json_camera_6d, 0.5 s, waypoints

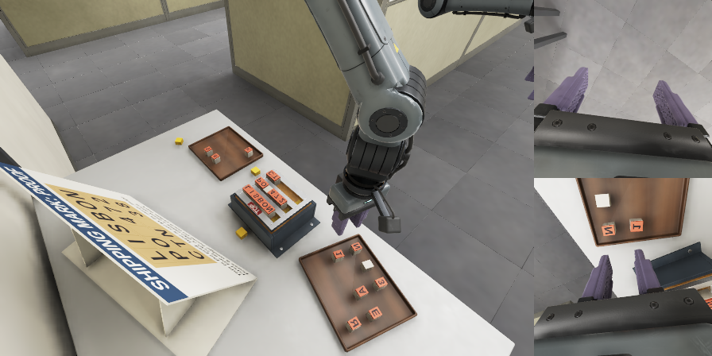R 166 94 545, 3 67 75, -91 32 -26, 34. L 671 -230 653, 2 67 74, 50 -65 57, 94. Camera 561, -2 -67 -74
{"right": {"position": [0.166, 0.094, 0.545], "rotation": [0.413, 0.673, -0.614, -0.911, 0.324, -0.256], "gripper": 0.034}, "left": {"position": [0.671, -0.230, 0.653], "rotation": [-0.867, -0.359, 0.345, 0.497, -0.652, 0.572], "gripper": 0.094}}

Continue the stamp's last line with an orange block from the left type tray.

{"right": {"position": [0.200, 0.141, 0.555], "rotation": [0.362, 0.690, -0.627, -0.932, 0.284, -0.225], "gripper": 0.034}, "left": {"position": [0.671, -0.230, 0.653], "rotation": [-0.867, -0.359, 0.344, 0.497, -0.652, 0.573], "gripper": 0.094}}
